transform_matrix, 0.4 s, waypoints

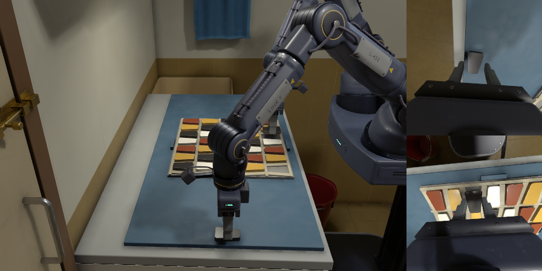R 372 -45 58, 0 0 -100, -1 100 0, 35. L 522 427 46, 0 -1 -100, 3 -100 1, 48. Base. Camera 533 1101 650, 5 -88 -48, -100 -5 -2
right matrix: -1.000 -0.006 0.004 0.372 -0.006 1.000 0.000 -0.045 -0.004 0.000 -1.000 0.058; gripper: 0.035
left matrix: 1.000 0.031 0.000 0.522 0.031 -1.000 -0.005 0.427 0.000 0.005 -1.000 0.046; gripper: 0.048
base: 0.000 0.000 0.000

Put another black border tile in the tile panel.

right matrix: -1.000 -0.006 0.004 0.372 -0.006 1.000 0.000 -0.047 -0.004 0.000 -1.000 0.059; gripper: 0.025
left matrix: 1.000 0.029 0.000 0.522 0.029 -1.000 -0.006 0.425 -0.001 0.006 -1.000 0.046
